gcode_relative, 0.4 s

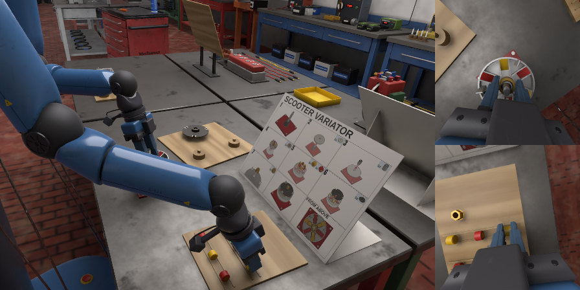R 567 -359 33, 35 7 -93, 20 -98 0, 14. L 370 28 97, 24 -17 -96, -57 -82 0, 33. Base. Camera 355 -810 599, 23 84 -49, 97 -24 4

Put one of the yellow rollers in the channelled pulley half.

T1 G91 G1 X-0.2 Y0.5 Z2.0 A0.0 B0.0 C0.0 S9.5
T2 G91 G1 X0.1 Y0.0 Z1.9 A0.0 B0.0 C0.0 S46.2
